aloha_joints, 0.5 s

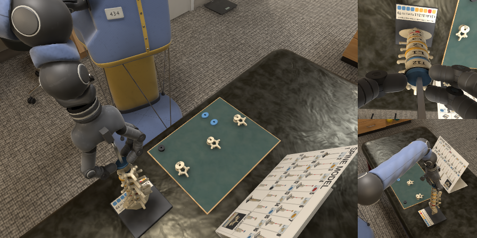R joints 134 39 -126 109 -63 22 48, 776 -212 1007, 18 12 -98, -35 93 5, 24, tips 0 -24 158, 15 23 160, -15 21 160. Torso joints 522. Base. Camera 1097 -185 1551, -56 23 -79, 41 91 -3
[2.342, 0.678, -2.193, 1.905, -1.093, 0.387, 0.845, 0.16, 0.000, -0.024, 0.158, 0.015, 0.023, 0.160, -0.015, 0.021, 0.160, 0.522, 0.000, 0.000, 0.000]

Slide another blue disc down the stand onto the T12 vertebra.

[2.341, 0.678, -2.192, 1.903, -1.092, 0.389, 0.843, 0.17, 0.000, -0.026, 0.158, 0.015, 0.025, 0.160, -0.015, 0.023, 0.160, 0.522, 0.000, 0.000, 0.000]
